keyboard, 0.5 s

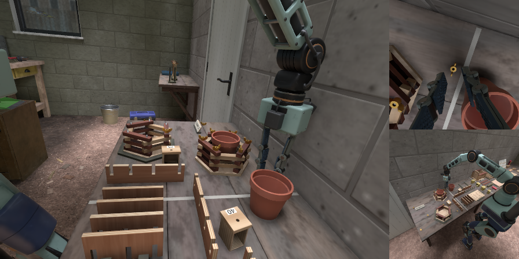R 216 271 420, 0 100 0, 64 0 -76, 29. Base. Camera 334, 3 38 92, 100 -8 0

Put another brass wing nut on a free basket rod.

> d1 f27 w1 q1
